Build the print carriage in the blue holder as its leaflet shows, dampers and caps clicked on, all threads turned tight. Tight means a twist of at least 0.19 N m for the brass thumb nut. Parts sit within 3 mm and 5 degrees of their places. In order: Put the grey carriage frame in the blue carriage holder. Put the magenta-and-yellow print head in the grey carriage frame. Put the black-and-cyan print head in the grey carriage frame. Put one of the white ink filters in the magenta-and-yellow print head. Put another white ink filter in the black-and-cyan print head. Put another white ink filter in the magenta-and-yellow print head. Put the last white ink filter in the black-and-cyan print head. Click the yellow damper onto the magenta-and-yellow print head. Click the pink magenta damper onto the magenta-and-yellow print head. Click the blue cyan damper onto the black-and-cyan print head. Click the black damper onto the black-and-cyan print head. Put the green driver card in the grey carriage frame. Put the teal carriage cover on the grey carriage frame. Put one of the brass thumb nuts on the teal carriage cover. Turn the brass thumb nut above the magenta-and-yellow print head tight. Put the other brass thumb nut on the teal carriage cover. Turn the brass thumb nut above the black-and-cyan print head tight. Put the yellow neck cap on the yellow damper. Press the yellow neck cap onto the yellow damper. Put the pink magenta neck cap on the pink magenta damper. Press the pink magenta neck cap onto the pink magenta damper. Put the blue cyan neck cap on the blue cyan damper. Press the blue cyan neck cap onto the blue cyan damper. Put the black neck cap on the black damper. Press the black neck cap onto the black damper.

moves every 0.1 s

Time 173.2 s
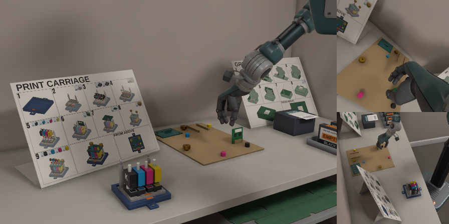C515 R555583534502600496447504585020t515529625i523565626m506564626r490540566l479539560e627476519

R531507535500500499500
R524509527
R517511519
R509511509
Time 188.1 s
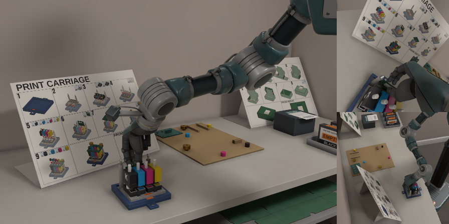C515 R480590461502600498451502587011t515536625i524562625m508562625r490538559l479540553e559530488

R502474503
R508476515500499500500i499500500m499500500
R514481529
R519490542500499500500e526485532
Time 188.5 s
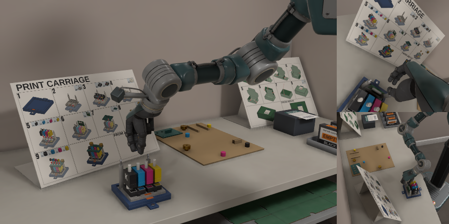C515 R483581468502600499450502587010t515537624i524562625m507562625r490538559l479540553e564527494

R520497547501498500500i499500500m499500500e530482533
R520501550501498500500e532482530
R519504549500498501500i499499500e533483526
R517506550m499500500e532483522
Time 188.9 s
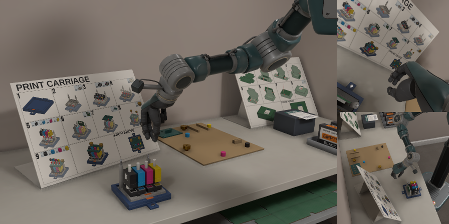C515 R491581489502600499448502585010t515537624i523562625m506562625r490538559l479540553e577520507

R515506551500498500500i499500500e528482519
R514506551501498500500e525482517
R513507551501498501500m499500500e523483514
R512508552i499500500e519484512
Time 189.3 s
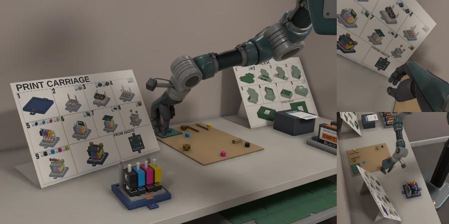C515 R498584511501600500446501584010t515537624i522562625m505562625r490538559l479540553e588512514

R511507552500499501500e515485510
R509507552500498501500e511487508
R507507553501498500500
R505507553501498500500
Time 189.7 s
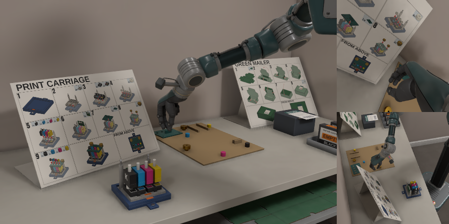C515 R502588534501600500444501583010t515537624i521562625m504562625r490538559l479540553e593507517

R504507552501498501500
R503508552
R503509551500499501500
R501510547500498501500
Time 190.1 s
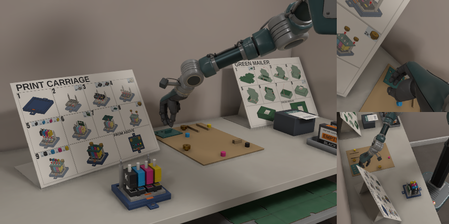C515 R504592557500600500442501581010t515537624i521562625m504562625r490538559l479540553e591506517

R500511541
R499512531
R499513521501500500500
R500511510
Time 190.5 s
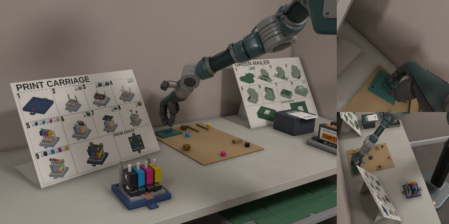C515 R503598572500600500440500580010t515537624i521562625m504562625r490538559l479540553e582508515

R501508502
hold
hold
R501499498
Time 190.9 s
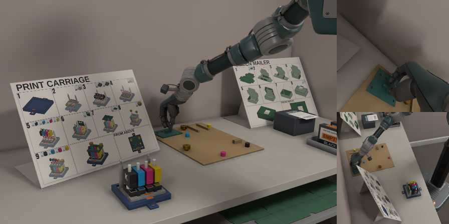C515 R503600573500600500440500580010t515537624i521562625m504562625r490538559l479540553e579510514

hold
R500499497t500493500i503501500m502501500r500501505l500499506
R499499496i503502500m502502500e496498500
R499499495
R500501497
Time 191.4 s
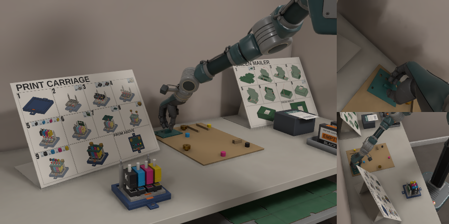C515 R503600572500600500440500580018t515531624i524563625m506564625r490539564l478539559e579509515

R501505497501499500500r500501501
R501507497r500501501
R501506498500500500500r500501501
R501504498r500501501
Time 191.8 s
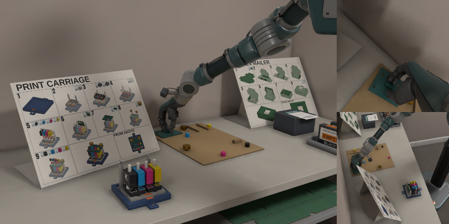C515 R503603572500600500440500580019t515530624i524564625m506564625r490540565l478539559e577511513

Rr500501501
R501500498
hold
hold
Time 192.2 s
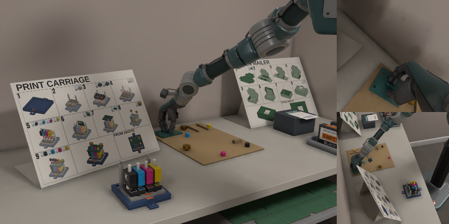C515 R503604572500600500440500580019t515530624i524564625m506564625r490540566l478539559e576511513

Rt500502500i500498500m500497500
Rt500505500i500496500m500495500
hold
Rt500505500i500496500m500495500
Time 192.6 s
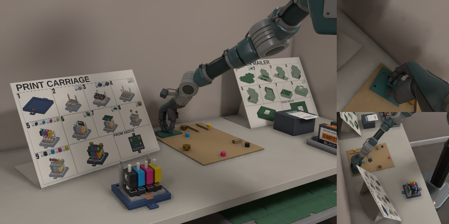C515 R503604572500600500440500580012t515533624i524561625m506560625r490540566l478539559e576511513

Rt500504500i500496500m500495500
Rt500505500i500496500m500498500
Rt500505500i500501500m500501500
Rt500505500i500501500
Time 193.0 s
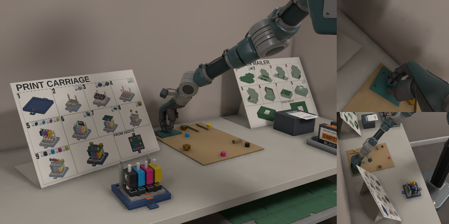C515 R503604572500600500440500580006t515537625i524558625m506558626r490540566l478539559e576511513

Rt500506500
Rt501505498i499496499m500496498
Rt501508496i499493498m499492497r500500497l500501498
Rt502512494i498490497m499490496l501501497
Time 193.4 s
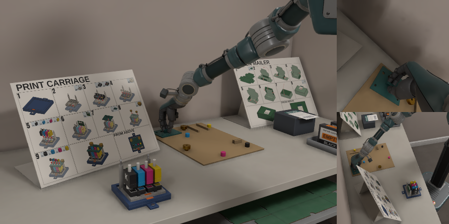C515 R503604572500600500440500580004t515540624i524558625m506558625r490541565l478539559e576511513

Ri499492498r500500497
Rt501514495m500494497r500500497l501501498
Ri499494498r500500497l500500498
Rl500500498
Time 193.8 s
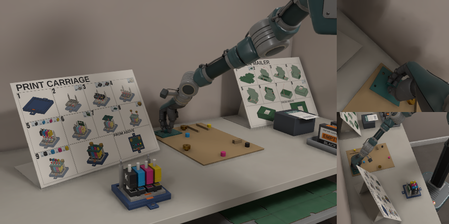C515 R503604572500600500440500580002t515539624i524557625m506557625r490541561l479540555e576511513

Rr500500497l500500498
Rr500498499l500501498
Rr500497499
hold
hold
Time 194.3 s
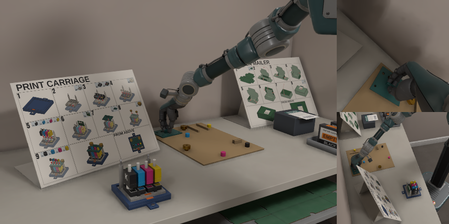C515 R503604572500600500440500580002t515539624i524557625m506557625r491537559l479541553e576511513

hold
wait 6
Re500507495
Re502512492
Re502513491
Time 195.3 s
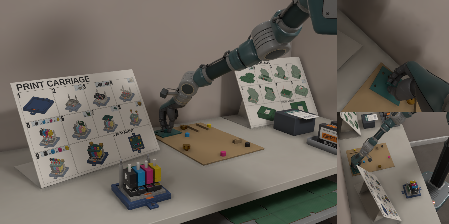C515 R503604572500600500440500580002t515540624i524557625m506557625r491537559l479541553e577513512

Re500513491
Re499512490
Re498512490
Re497511489
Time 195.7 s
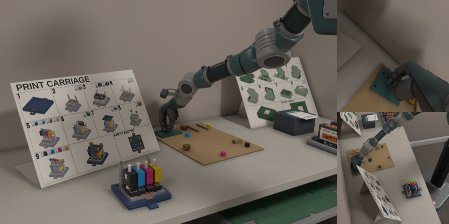C515 R503604572500600500440500580002t515540624i524557625m506557625r491537559l479541553e578518508

R501500497e496511489
Re495511489
Re494511489
Re493510489
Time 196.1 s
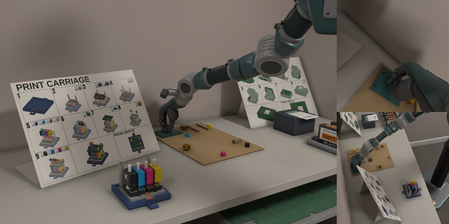C515 R503604572500600500440500580002t515540624i524557625m506557625r491537559l479541553e577523504

Re492509489
hold
hold
hold
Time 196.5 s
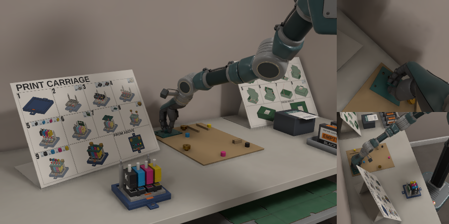C515 R503604572500600500440500580002t515540624i524557625m506557625r491537559l479541553e576526501

R501494498
R502488497500499500500
R510479494500497500500
R520476489501495500500
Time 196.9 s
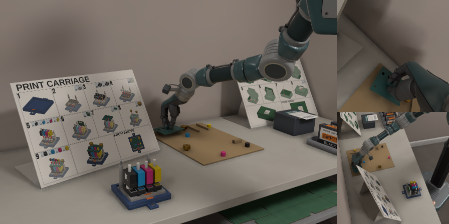C515 R506598571500600500438500578002t515540624i524557625m506557625r491537559l479541553e581526501

R534480481501493500500
R543487475500491501500
R548495473499490500500
R547502474499490500500
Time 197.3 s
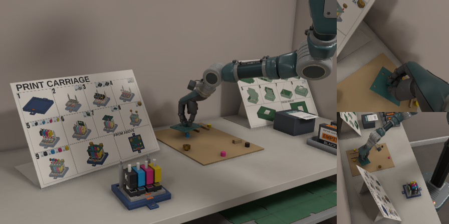C515 R524594561500600501428499570002t515540624i524557625m506557625r491537559l479541553e607526502

R541510477499491500500
R532515481500492500500
R521518488500495500500
R511517493500497500500
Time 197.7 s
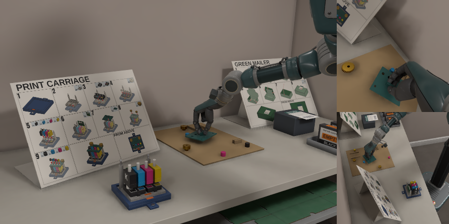C515 R536601554500600501422499563002t515540624i524557625m506557625r491537559l479541553e621522500

R505513496
R502508498
hold
hold
hold
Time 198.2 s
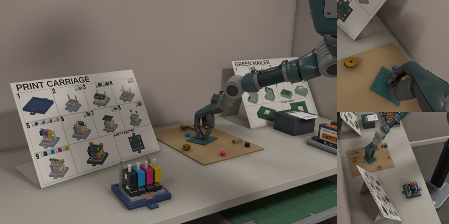C515 R536604554500600501422499562003t515539624i524557625m506557625r491537559l479541553e621523499

Rt501507498i499497499m500497499
Rt500499500i500499500m500499500
Ri500501500m500501500
Rt500499500i500502500m500502500
Rt500499500i500503500m500503500
Rt500498500
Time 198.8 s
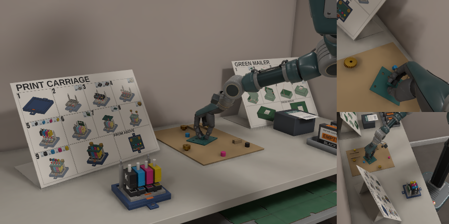C515 R536604554500600501422499562007t514538624i524559625m506560625r491537559l479541553e621523499

hold
Rt500497500m500499500
hold
R500497498
R500493498
